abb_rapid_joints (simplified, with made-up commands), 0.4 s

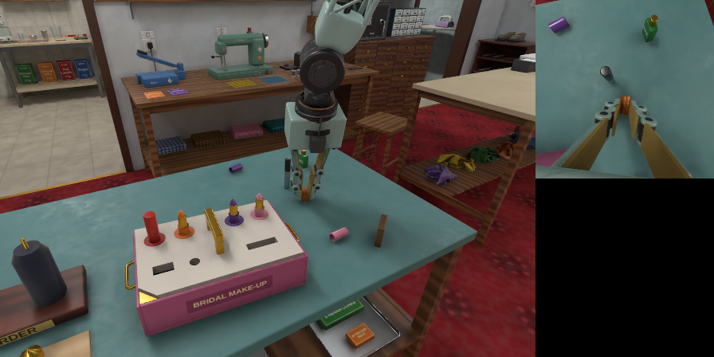R joints -26 57 100 -32 17 -101, 806 320 29, 19 -8 -98, -38 -92 0, 20. Torso joints 235. Camera 228 739 478, 76 -41 -50, -47 -88 0
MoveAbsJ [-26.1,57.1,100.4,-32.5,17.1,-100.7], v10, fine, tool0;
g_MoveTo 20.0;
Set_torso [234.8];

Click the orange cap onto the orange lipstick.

MoveAbsJ [-25.9,55.4,97.9,-16.9,22.5,-115.6], v200, fine, tool0;
g_MoveTo 10.3;
